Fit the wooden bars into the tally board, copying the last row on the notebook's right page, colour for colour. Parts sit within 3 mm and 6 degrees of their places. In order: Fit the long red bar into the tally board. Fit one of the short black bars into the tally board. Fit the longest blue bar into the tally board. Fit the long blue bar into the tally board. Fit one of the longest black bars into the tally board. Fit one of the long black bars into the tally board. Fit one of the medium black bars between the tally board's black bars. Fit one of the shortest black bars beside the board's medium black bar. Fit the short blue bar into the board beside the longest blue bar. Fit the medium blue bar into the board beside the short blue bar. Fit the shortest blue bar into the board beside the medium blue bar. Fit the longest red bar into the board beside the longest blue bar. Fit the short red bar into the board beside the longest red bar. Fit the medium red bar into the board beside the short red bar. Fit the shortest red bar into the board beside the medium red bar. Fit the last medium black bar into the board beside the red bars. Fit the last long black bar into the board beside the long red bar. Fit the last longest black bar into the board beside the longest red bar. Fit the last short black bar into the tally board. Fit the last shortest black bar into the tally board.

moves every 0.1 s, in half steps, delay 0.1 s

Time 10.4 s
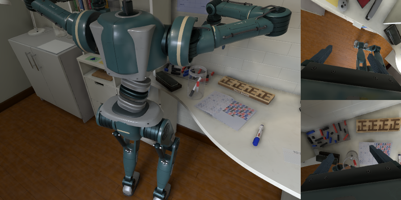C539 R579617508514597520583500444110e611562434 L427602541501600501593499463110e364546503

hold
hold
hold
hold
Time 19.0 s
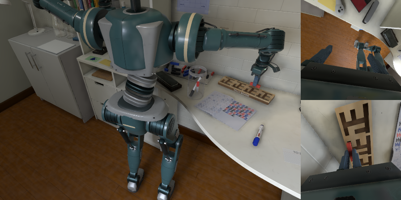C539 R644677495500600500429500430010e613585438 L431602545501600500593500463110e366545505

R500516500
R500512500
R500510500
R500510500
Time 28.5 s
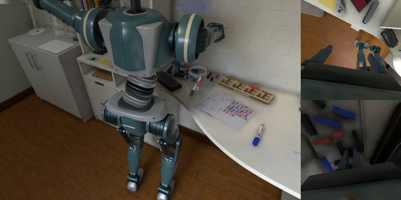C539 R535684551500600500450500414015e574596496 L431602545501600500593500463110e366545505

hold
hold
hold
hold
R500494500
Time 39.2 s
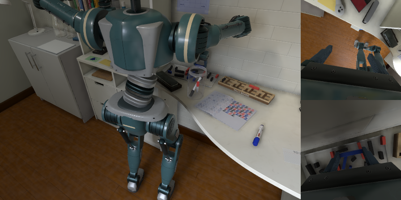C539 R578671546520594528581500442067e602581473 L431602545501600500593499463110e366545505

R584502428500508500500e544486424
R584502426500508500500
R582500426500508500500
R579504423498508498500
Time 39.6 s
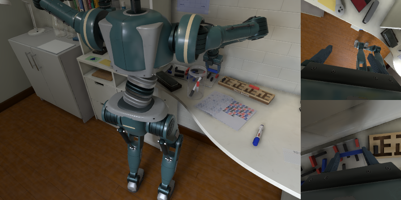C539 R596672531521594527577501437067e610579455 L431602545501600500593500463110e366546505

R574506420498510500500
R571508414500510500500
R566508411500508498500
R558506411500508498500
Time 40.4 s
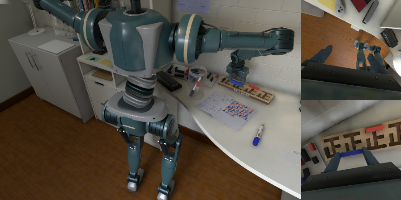C539 R620674498524594525571500429067e614579423 L431602545501600500593500463110e366546505

R502506498
hold
hold
hold
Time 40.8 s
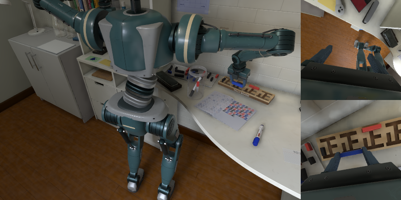C539 R620675498524594524570500429067e614580423 L431602545501600500593500463110e366546505

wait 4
R502504502
R502510502
R500516500
R500520500
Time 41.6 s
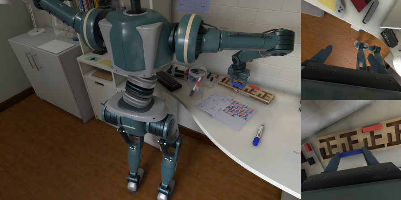C539 R621677498524594525570500429067e614580425 L431602545501600500593500463110e366546505

R500518500
R500512500
R500510500
R500510500
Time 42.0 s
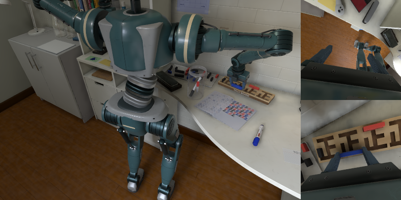C539 R621679498525594525570500429067e614581426 L430602545501600500593499463110e366546505

hold
hold
R500500500
R500488500
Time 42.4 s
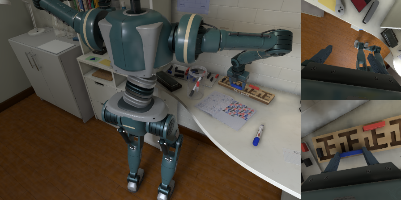C539 R621680498524594524570500429067e614581426 L431602545501600500593500463110e366546505

R500484500
hold
hold
hold
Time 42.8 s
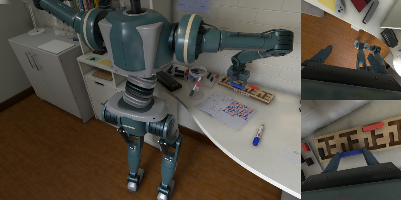C539 R621678498524594524570500429067e614581425 L431602545501600500593500463110e366546505

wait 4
R500502500
R502504500
R502506500
R500508500
R498508500
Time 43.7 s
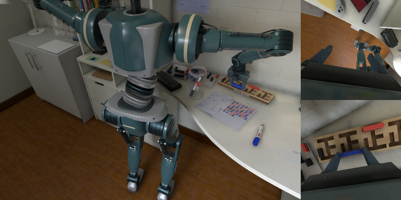C539 R621679498524594524570500429067e614581426 L431602545501600500593500463110e366546505

R500508500
R500510500
hold
R500502500
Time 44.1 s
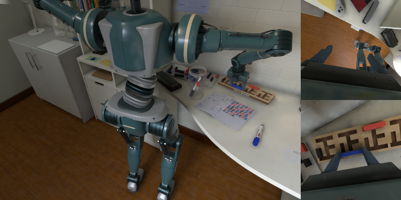C539 R621680498525594524570500429067e614581427 L431602545501600500593500463110e366546505

hold
hold
R500502500498498500510
R500502500498498500504
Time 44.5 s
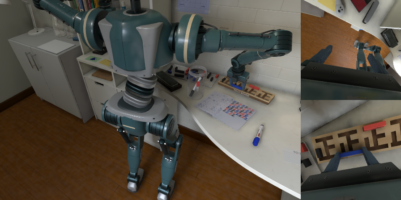C539 R621681498524594524571500429072e614581427 L431602545501600500593500463110e366546505

R500498500500500500500
R500492500
R500486500
R500478500
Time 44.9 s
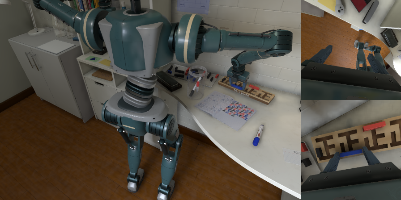C539 R621679498524594524571500429071e614581426 L431602545501600500593500463110e366546505

R499474504
R493480516500502500500
R483486533500502500460
R467488555500504500460
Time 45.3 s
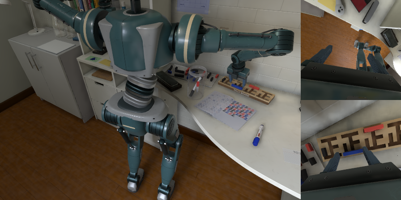C539 R619675501524594524570500429069e614580427 L431602545501600500593500463110e366546505

R453488574500506500460
R444492580500506500460
R440496579500508500468
R437500574500508500500
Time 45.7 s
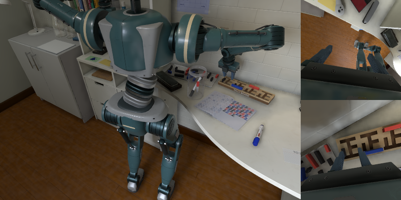C539 R608673518526594522566500425033e613582444 L431602545501600500593500463110e366546505

R432502571500506500500
R427502566500506500500e472506584
R424500560502508500500
R420500555502508500500
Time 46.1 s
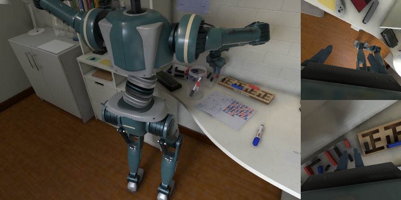C539 R593673532527594521562500422019e607584462 L431602545501600500593500463110e366546505

R415502552500506502500
R412506547500506502500e454516570
R413510542500508500500e448518569
R414512538500508500500e447516563
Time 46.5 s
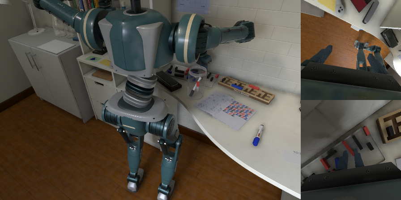C539 R574674542528594520558500418019e598588477 L431602545501600500593500463110e366545505

R417512533500506500500
R438510524
R462508515500502500500
R485506506
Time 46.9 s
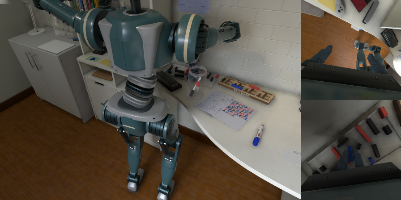C539 R561677548529594518555499417019e589592486 L431602545501600500593500463110e366546505

R496504501
R500504500
hold
hold
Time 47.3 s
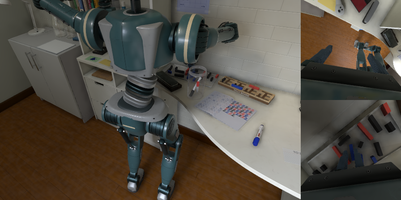C539 R560677548529594518555500417019e588592487 L431602545501600500593500463110e366546505

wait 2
R502508500500504500500
R504518499500506500500
R502526500
R500528500
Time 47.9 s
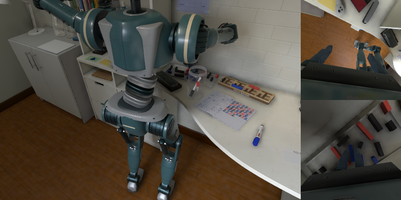C539 R560681548529594518553500415019e587595487 L431602545501600500593500463110e366546505

R500520500
R500512498502500500481
hold
R502502500500500500500
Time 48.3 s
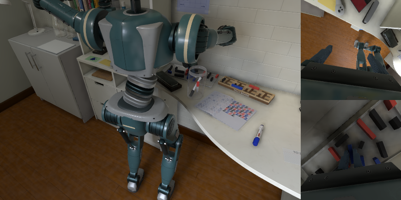C539 R560684548529594518553500415011e586596487 L431602545501600500593500463110e366546505

hold
R500500500
R500492500
R500482500
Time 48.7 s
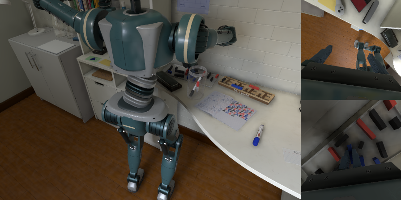C539 R560683548529594518553500415010e587596487 L431602545501600500593500463110e366546505

R500470502
R502464500e510472500
R516468496500490500500
R533476491500478500500
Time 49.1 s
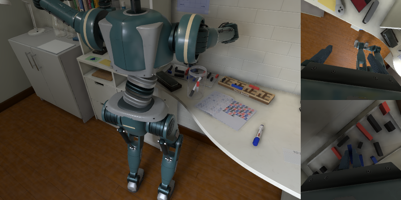C539 R562676548529594519555500417010e589591486 L431602545501600500593499463110e366546505

R558478483498462500500
R581476476498450500500
R589482469500442500500
R590492463500438500500e560470411
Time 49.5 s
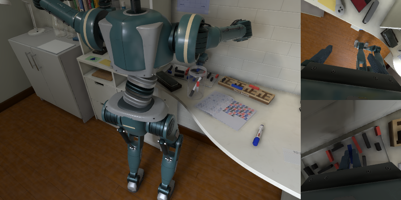C539 R577672543520594527580500440010e602585472 L431602545501600500593499463110e366546505

R587496458500438500500e548472415
R584498454500438500500e540478415
R581502451500438500500e531482421
R579500451500440498500e523488429
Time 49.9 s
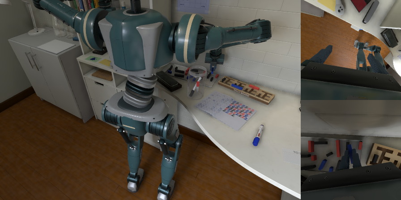C539 R595672533506594534598501482010e611580453 L431602545501600500593499463110e366546505

R573500451500442498500
R571500451498444498500
R570502449498444500500
R572506447500442500500
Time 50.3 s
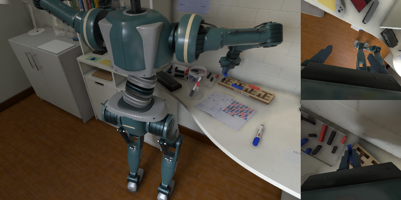C539 R611672522492594533597501523010e614580440 L431602545501600500593500463110e366546505

R574510446500440500500
R574510448500438498500
R568508456500444498500
R551506470500460498500
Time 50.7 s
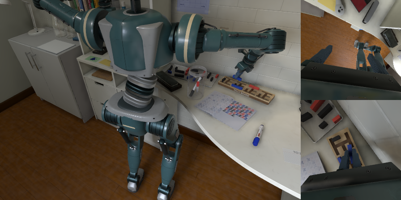C539 R626674511479594527579500562010e614584436 L431602545501600500593500463110e366546505

R529506485500476500500
R511506495500488500500
R502506500
hold
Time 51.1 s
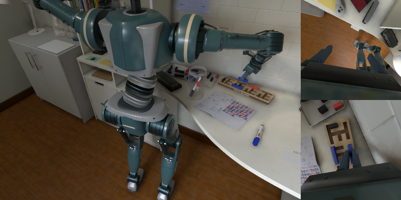C539 R630675509476594524571500570010e613586438 L431602545501600500593500463110e366546505

hold
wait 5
R500506500
R498510500
R498516500
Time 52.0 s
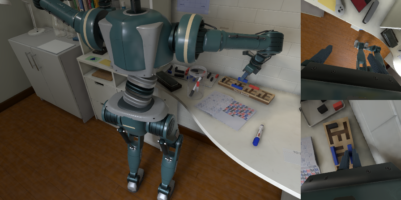C539 R630676509476594524571500570010e613587438 L431602545501600500593500463110e366546505

R498518500
R500518500
R500514500
R500510500
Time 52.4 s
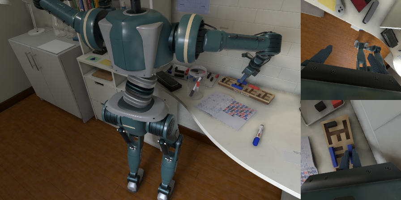C539 R630679509476594524571500570010e613589439 L431602545501600500593500463110e366546505

R500508500
hold
hold
hold
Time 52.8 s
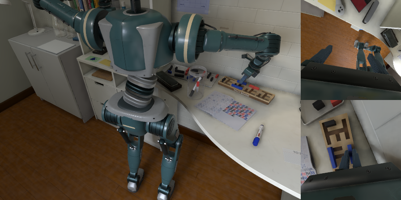C539 R630680509476594524571500570010e613589440 L431602545501600500593500463110e366546505

hold
R500502500500498500510
R500502500500498500504
R500498500
R500490502
R500482500
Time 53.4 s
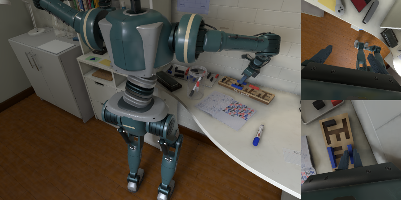C539 R630680509476594524571500571014e613589440 L431602545501600500593500463110e366546505

R500476500
R492476502
R475484508498498498500
R453490517495496497505
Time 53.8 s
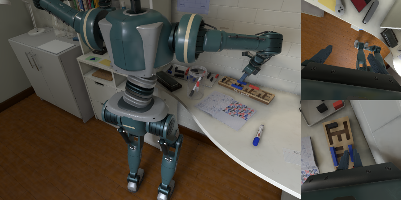C539 R629675510476594524571500571014e613586438 L431602545501600500593500463110e366546505

R429490531495494495500
R415490540494492493500e499486523
R411492543494490493500e496486538
R412496545494490493500e493490549
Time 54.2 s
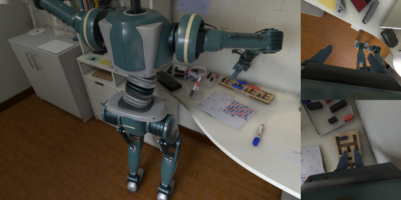C539 R613674516479596519567500574019e613584442 L431602545501600500593500463110e366546505

R412500547494490493500e488494556
R412502547494490493500e485498559
R412502545494490493500e480498566
R414502544494492493500e475500571
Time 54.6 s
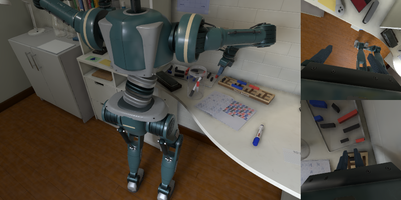C539 R594673526483598513561500579019e610583456 L431602545501600500593500463110e366545505

R414500546494492493500e469500573
R414502546494490493500e464504574
R412502547494490493500e456502578
R414504546494490491500
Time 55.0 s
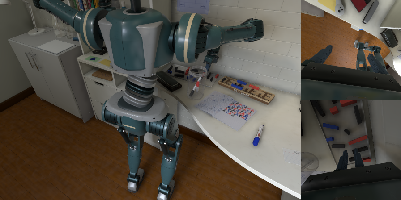C539 R576674536488599508556500583019e602583472 L431602545501600500593500463110e366546505

R414504546496492491500
R414508544496492493500
R414508546496490493500
R416510546496490493500e426510564
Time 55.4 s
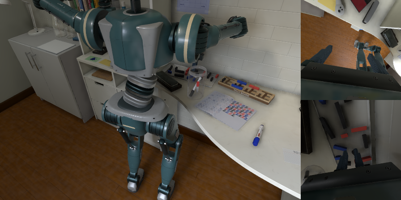C539 R557675546494600503550500587019e589586487 L431602545501600500593500463110e366545505

R418510545496492493500e421510559
R431508538496494493500
R452506525499494494500
R476506514
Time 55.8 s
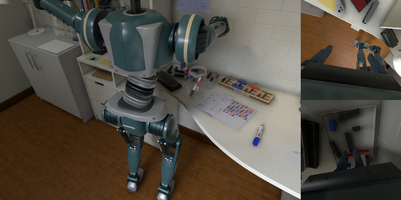C539 R541677555499600500545500589019e575589498 L430602545501600500593500463110e366546505

R493506504
R498506500
hold
hold
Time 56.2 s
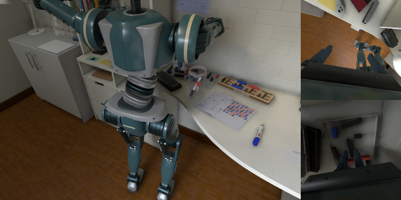C539 R539678556500600500544500590019e573589498 L431602545501600500593500463110e366546505

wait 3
R500508500
R500518498498498500500
R500526498
R500526500
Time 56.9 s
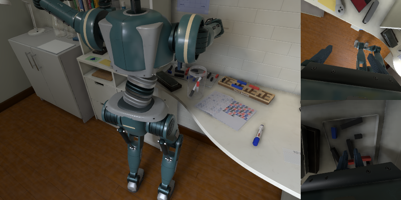C539 R539681556500600499543501590019e572592498 L431602545501600500593500463110e366546505

R498520500
R500512500
R500506500
hold
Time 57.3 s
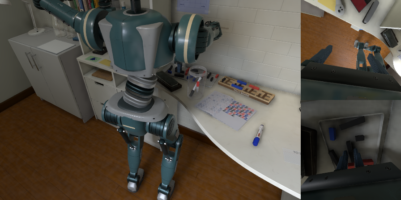C539 R539685556500600500543500590019e571594498 L431602545501600500593500463110e366546505

hold
R500500500500500500481
hold
hold
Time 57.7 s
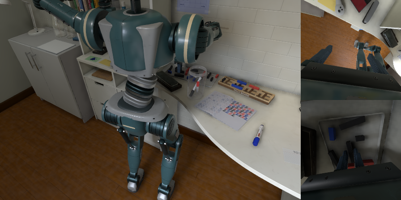C539 R539685556500600500543500590012e571594498 L431602545501600500593500463110e366546505

hold
R500498500
R500490500
R500482500
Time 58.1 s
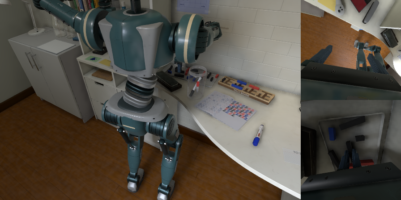C539 R539684556500600500543500590010e571594498 L431602545501600500593500463110e366546505

R500470500
R502464500e512470499
R513468493500502500500
R529476483500504500500
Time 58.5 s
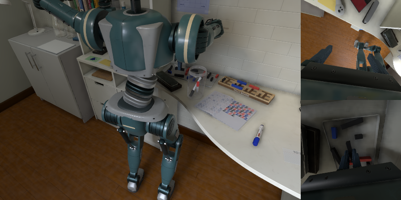C539 R539678556500600500543500590010e574588498 L431602545501600500593500463110e366546505

R552478466500508500500
R569474453500510500500
R580482447500512500500e569472451
R582492446498512500500e565476444
